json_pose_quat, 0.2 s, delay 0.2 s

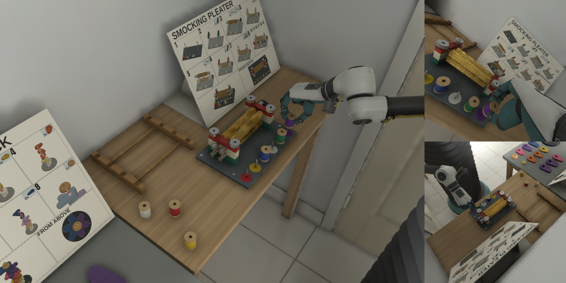R 386 -431 78, 15 -8 -99, 86 -49 17, 19, tips 16 29 124, 24 62 126, 6 64 125, -10 43 56, -22 42 51. Base. Camera 536 402 789, 6 -70 -71, -99 -12 3
{"arm": {"position": [0.386, -0.431, 0.078], "rotation": [0.075, 0.861, 0.501, 0.044], "gripper": 0.019, "thumb": [0.016, 0.029, 0.124], "index": [0.024, 0.062, 0.126], "middle": [0.006, 0.064, 0.125], "ring": [-0.010, 0.043, 0.056], "little": [-0.022, 0.042, 0.051]}, "base": [0.000, 0.000, 0.000]}

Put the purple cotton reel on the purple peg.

{"arm": {"position": [0.385, -0.430, 0.067], "gripper": 0.005, "thumb": [0.017, 0.043, 0.120], "index": [0.023, 0.055, 0.123], "middle": [0.006, 0.057, 0.122], "ring": [-0.011, 0.042, 0.056], "little": [-0.021, 0.041, 0.051]}}
